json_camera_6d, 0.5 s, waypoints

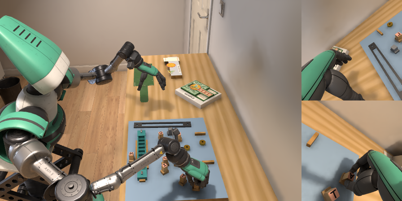R 171 306 1035, 3 82 57, 99 4 -12, 6, tips 15 32 125, 15 61 126, 6 44 74, -10 40 66, -21 39 60. L 2 -61 1347, 3 83 56, -100 5 -1, 96, tips 15 12 123, 21 -106 124, 4 -106 125, -13 -107 122, -28 -104 102. Base. Camera 899, -3 -82 -56
{"right": {"position": [0.171, 0.306, 1.035], "rotation": [0.120, -0.564, 0.817, 0.992, 0.044, -0.116], "gripper": 0.006, "thumb": [0.015, 0.032, 0.125], "index": [0.015, 0.061, 0.126], "middle": [0.006, 0.044, 0.074], "ring": [-0.010, 0.040, 0.066], "little": [-0.021, 0.039, 0.060]}, "left": {"position": [0.002, -0.061, 1.347], "rotation": [0.041, 0.562, -0.826, -0.999, 0.052, -0.015], "gripper": 0.096, "thumb": [0.015, 0.012, 0.123], "index": [0.021, -0.106, 0.124], "middle": [0.004, -0.106, 0.125], "ring": [-0.013, -0.107, 0.122], "little": [-0.028, -0.104, 0.102]}, "base": [0.000, 0.000, 0.000]}

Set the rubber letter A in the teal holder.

{"right": {"position": [0.155, 0.265, 1.020], "rotation": [-0.113, -0.558, 0.822, 0.993, -0.088, 0.077], "gripper": 0.000, "thumb": [0.016, 0.044, 0.122], "index": [0.017, 0.051, 0.122], "middle": [0.006, 0.044, 0.069], "ring": [-0.010, 0.040, 0.061], "little": [-0.020, 0.039, 0.054]}, "left": {"position": [0.002, -0.061, 1.347], "rotation": [0.041, 0.562, -0.826, -0.999, 0.051, -0.015], "gripper": 0.096, "thumb": [0.015, 0.012, 0.123], "index": [0.021, -0.106, 0.124], "middle": [0.004, -0.106, 0.125], "ring": [-0.013, -0.107, 0.122], "little": [-0.028, -0.104, 0.102]}, "base": [0.000, 0.000, 0.000]}
